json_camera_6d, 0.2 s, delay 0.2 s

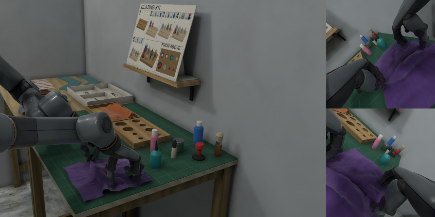R -124 215 926, -9 95 29, 76 -12 64, 57, tips 17 11 124, 27 84 124, 6 85 125, -13 41 66. L -251 166 1036, -7 95 32, -90 8 -44, 0, tips 16 -43 124, 24 -57 124, 6 -55 126, -14 -43 56. Base. Camera 531, 5 -95 -32
{"right": {"position": [-0.124, 0.215, 0.926], "rotation": [-0.641, -0.273, 0.717, 0.763, -0.122, 0.635], "gripper": 0.057, "thumb": [0.017, 0.011, 0.124], "index": [0.027, 0.084, 0.124], "middle": [0.006, 0.085, 0.125], "ring": [-0.013, 0.041, 0.066]}, "left": {"position": [-0.251, 0.166, 1.036], "rotation": [0.440, 0.316, -0.840, -0.895, 0.084, -0.438], "gripper": 0.000, "thumb": [0.016, -0.043, 0.124], "index": [0.024, -0.057, 0.124], "middle": [0.006, -0.055, 0.126], "ring": [-0.014, -0.043, 0.056]}, "base": [0.000, 0.000, 0.000]}

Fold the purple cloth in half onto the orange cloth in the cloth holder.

{"right": {"position": [-0.129, 0.202, 0.916], "rotation": [-0.629, -0.276, 0.727, 0.775, -0.147, 0.614], "gripper": 0.031, "thumb": [0.017, 0.023, 0.122], "index": [0.026, 0.075, 0.124], "middle": [0.006, 0.077, 0.124], "ring": [-0.013, 0.041, 0.066]}, "left": {"position": [-0.251, 0.166, 1.036], "rotation": [0.440, 0.316, -0.840, -0.895, 0.084, -0.437], "gripper": 0.000, "thumb": [0.023, -0.084, 0.100], "index": [0.023, -0.039, 0.116], "middle": [0.006, -0.033, 0.112], "ring": [-0.013, -0.043, 0.056]}, "base": [0.000, 0.000, 0.000]}
